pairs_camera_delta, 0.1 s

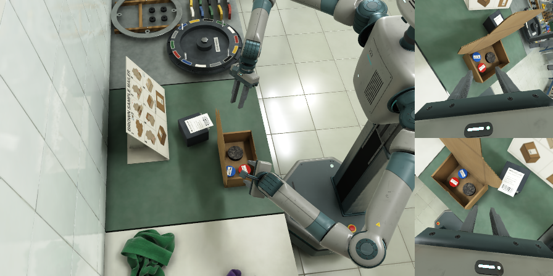R 132 -157 1729, -17 77 62, -66 -56 51, 36. L 164 135 1541, -19 -9 98, 21 -98 -5, 68. Base. Camera 2399, 0 -53 -85

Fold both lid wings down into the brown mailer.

R: position x=-21 y=-5 z=-13 rotation rx=-3.0 ry=-7.6 rz=-8.5 | L: position x=-11 y=-5 z=-22 rotation rx=+13.7 ry=+13.7 rz=-15.9 | base forward=+0 left=+0 turn_left=+0.0
